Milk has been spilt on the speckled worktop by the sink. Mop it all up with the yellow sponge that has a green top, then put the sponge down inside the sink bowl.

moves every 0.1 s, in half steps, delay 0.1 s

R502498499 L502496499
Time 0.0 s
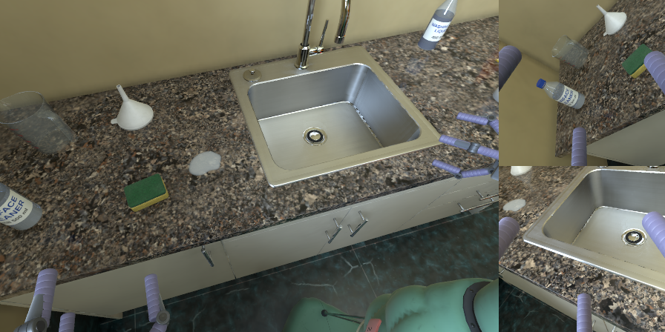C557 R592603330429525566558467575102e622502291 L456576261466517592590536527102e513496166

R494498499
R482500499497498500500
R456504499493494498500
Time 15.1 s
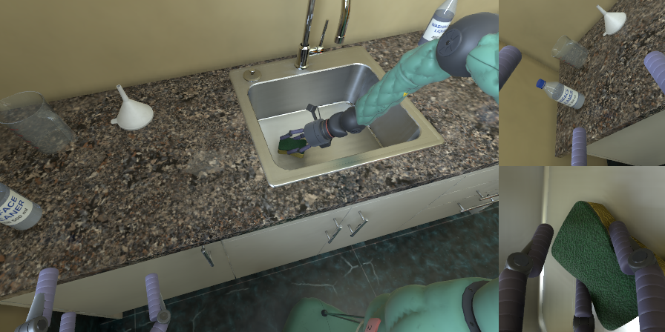C557 R531689396429568519555536575053e593568352 L456576261466517592590536527102e514496166

R500498497500500500540
R500498497500500500540
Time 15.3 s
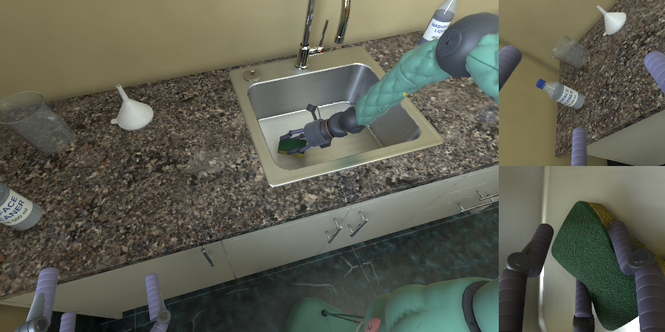C557 R531689396429568519555537575053e593568352 L456576261466517592590536527102e514496166

R500498497500500500540
R500496497500500500529
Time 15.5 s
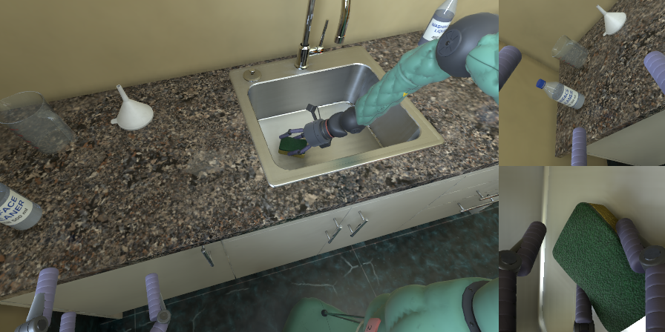C557 R531689396429568519555537575073e593568352 L456576261466517592590536527102e514496166

hold
hold
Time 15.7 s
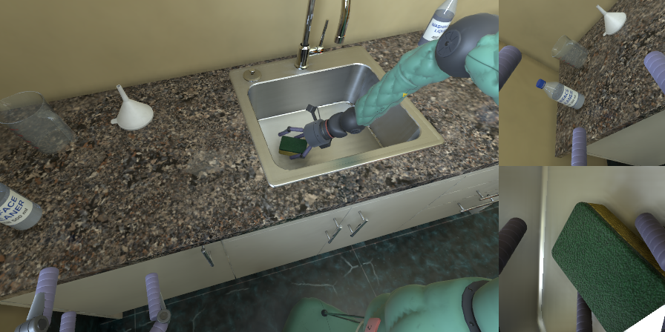C557 R531689396429568519555537575094e593569352 L456576261466517592590536527102e514496166

hold
hold
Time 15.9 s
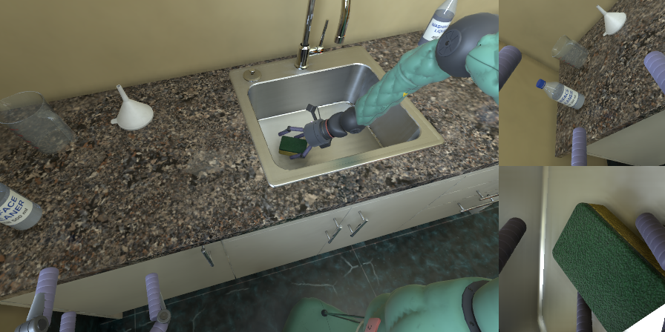C557 R531689396429568519555537575098e593568352 L456576261466517592590536527102e514496166

hold
R500490497
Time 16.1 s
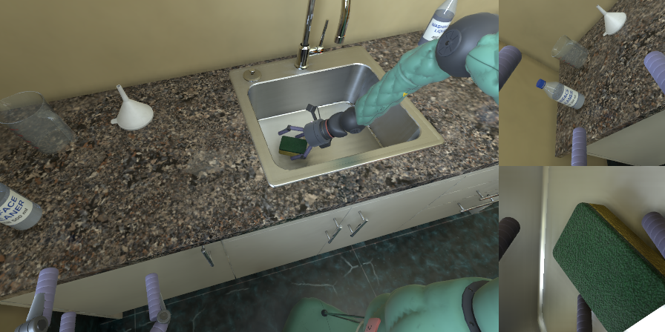C557 R531689396429568519555537575102e593568352 L456576261466517592590536527102e514496166

R501478494
R503454490
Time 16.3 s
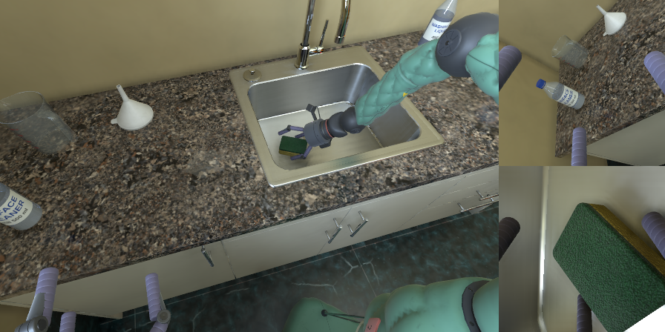C557 R531689396429568519555537575102e593568352 L456576261466517592590536527102e514496166

R505426481
R508400471
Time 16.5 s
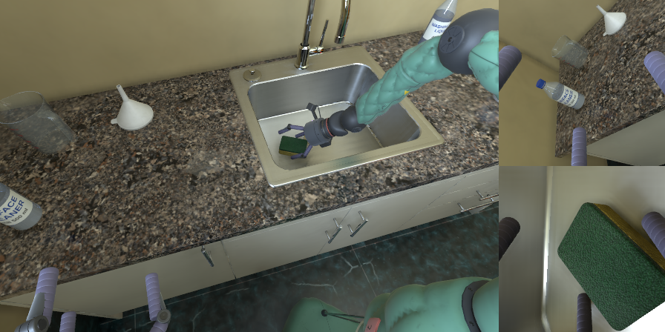C557 R531686395429568519555537575102e593566351 L456576261466517592590536527102e514496166

R511382459
R514374449
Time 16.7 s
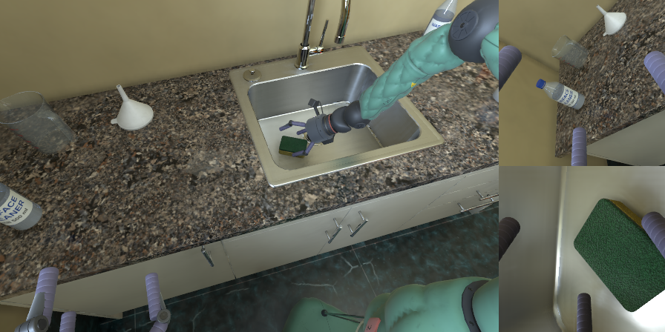C557 R532679394429568519555536575102e594558350 L456576261466517592590536527102e514496166

R516372439
R518374431
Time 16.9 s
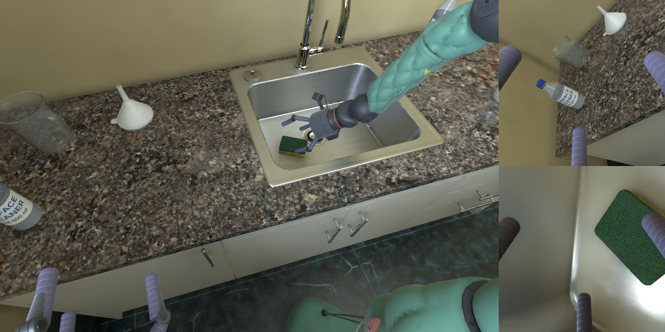C557 R533669390429568520555536575102e596548348 L456576261466517592590536527102e514496166

R518378425
R518382425
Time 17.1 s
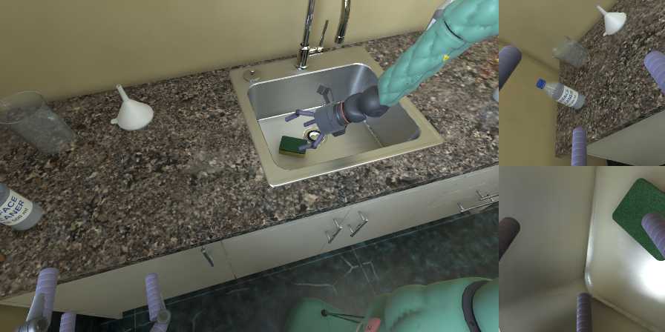C557 R534659385429568520555536575102e598537344 L456576261466517592590536527102e513496166

R518390431
R515408441
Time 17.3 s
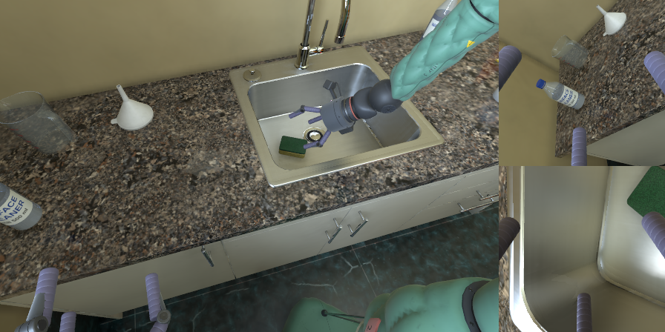C557 R536649379429568520555536575102e600527339 L456576261466517592590536527102e513496166

R511432456
R506456472
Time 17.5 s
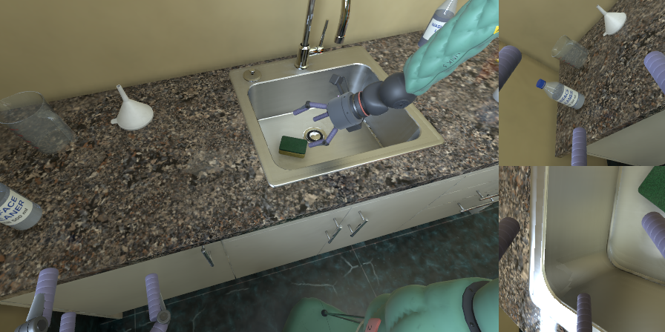C557 R537641374429568520555536575102e602519334 L456576261466517592590536527102e513496166

hold
hold
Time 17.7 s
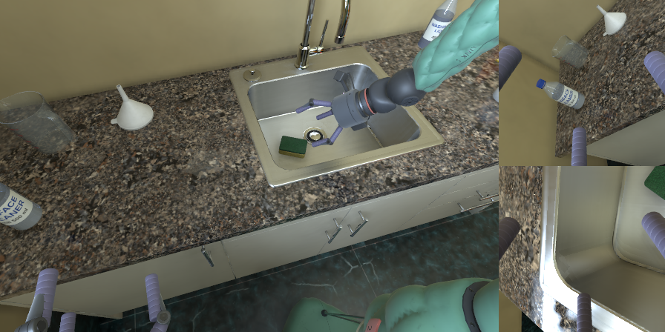C557 R538637371429568519555536575102e603515331 L456576261466517592590536527102e513496166

hold
hold
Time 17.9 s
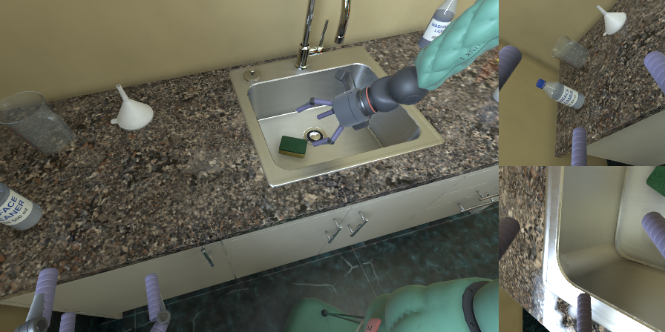C557 R538636371429568519555536575102e603515331 L456576261466517592590535527102e513496166

hold
hold
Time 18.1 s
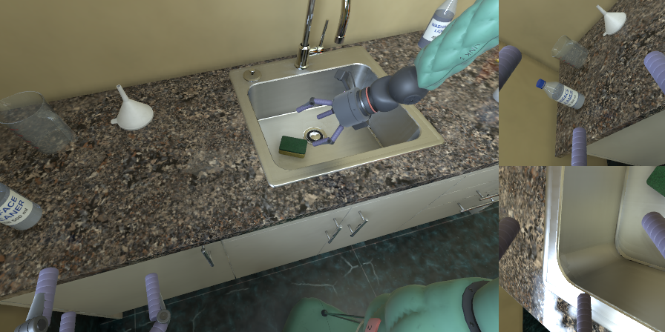C557 R538636371429568519555537575102e603515331 L456576261466517592590536527102e513496166

hold
hold
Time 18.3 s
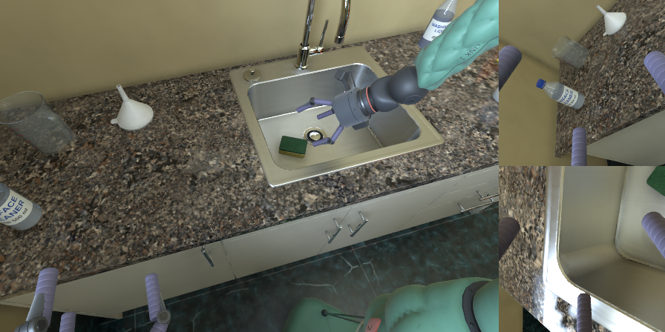C557 R538636371429568519555537575102e603515331 L456576261466517592590536527102e513496166

hold
hold
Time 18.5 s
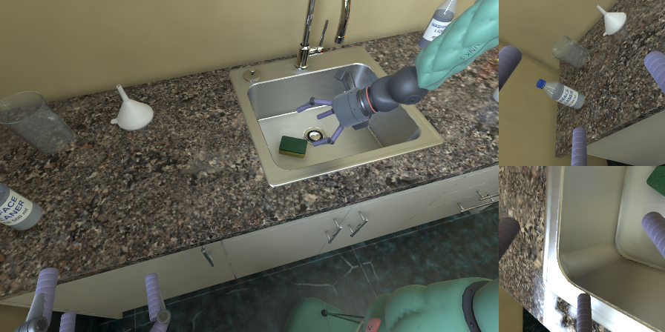C557 R538636371429568519555537575102e603515331 L456576261466517592590536527102e513496166

hold
hold
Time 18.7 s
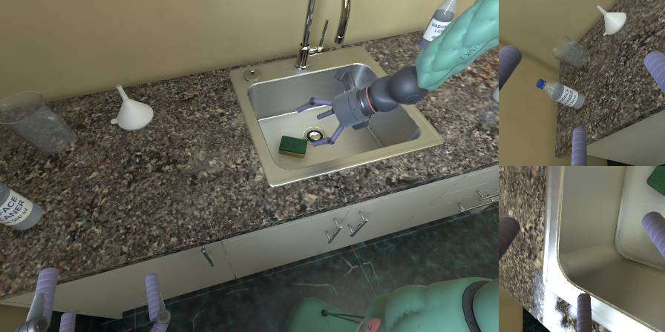C557 R538636371429568519555537575102e603515331 L456576261466517592590536527102e513496166

hold
hold
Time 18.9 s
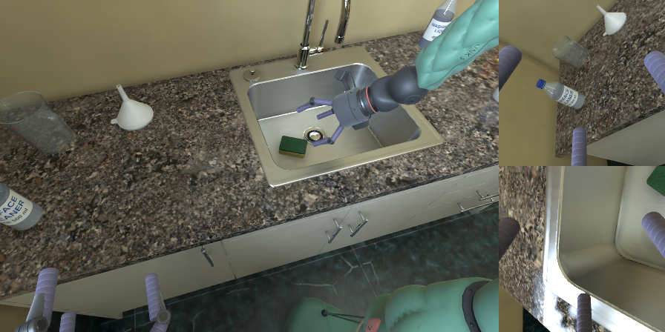C557 R538636371429568519555537575102e603515331 L456576261466517592590536527102e513496166

hold
hold
